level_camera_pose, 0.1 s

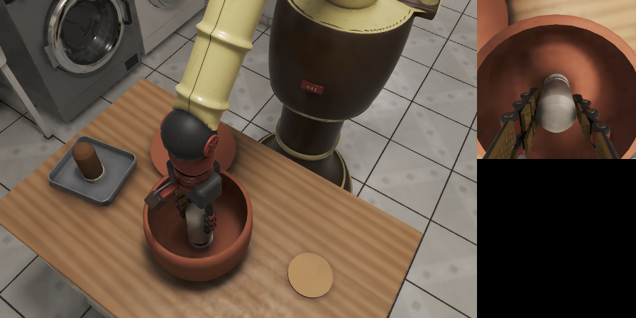R -53 741 356, 0 100 0, 70 0 -72, 48. Camera 864, 3 83 56, 100 -4 0
R487685339500600500570500428048

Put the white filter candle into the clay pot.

R487687339500600500570500428039
